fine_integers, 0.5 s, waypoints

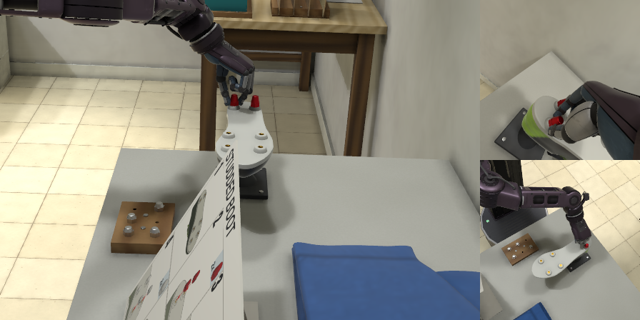R 594 42 967, 0 0 -100, 100 1 0, 3, tips 11 27 105, 15 50 105, 5 37 60, -8 33 54, -18 33 48. Base. Camera 583 -1344 1499, 2 90 -43, 100 0 4
59411,4239,96740,22115,22305,-28,343,1125,2738,10516,1478,4977,10534,512,3706,5992,-803,3303,5449,-1764,3320,4836,0,0,0

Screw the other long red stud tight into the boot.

59387,4247,96741,22118,22300,-30,1032,1287,2296,10508,1345,5522,10544,511,3698,5992,-806,3306,5416,-1732,3322,4793,-20,-10,-2
